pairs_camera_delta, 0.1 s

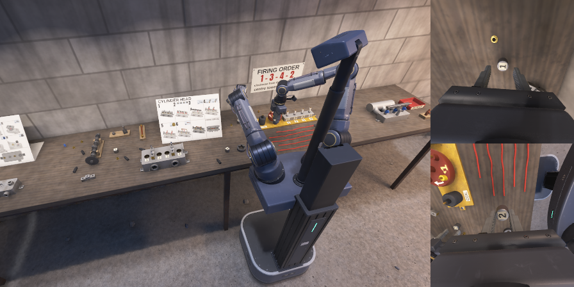R 382 -151 1399, 1 73 68, 23 66 -72, 29. L 178 -200 1653, 1 74 67, -3 -67 74, 50. Base. Camera 1037, -2 -73 -68

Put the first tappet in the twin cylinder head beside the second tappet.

R: position x=+0 y=+0 z=+0 grip=-29 | L: position x=+1 y=+12 z=+11 rotation rx=+0.4 ry=+0.2 rz=-0.3 | base forward=+0 left=+0 turn_left=+0.0
